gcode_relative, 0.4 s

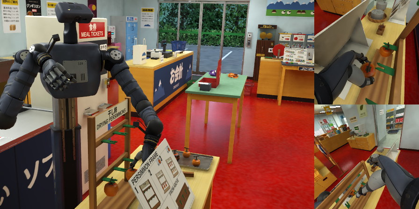R 482 -132 522, 44 65 -62, 86 -51 8, 96, tips 15 -12 123, 21 106 124, 4 106 125, -13 107 122, -28 104 102. L 619 80 140, -26 -52 -81, -97 16 21, 49, tips 17 -15 125, 24 -79 125, 6 -80 126, -10 -43 56, -22 -41 51. Base. Camera 1726 -491 771, -82 50 -25, 51 86 3

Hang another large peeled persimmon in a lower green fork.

T2 G91 G1 X2.0 Y-19.3 Z-5.4 A-0.9 B0.6 C-2.6 S34.1
T2 M100 (thumb) -1.4 -0.8 -0.6
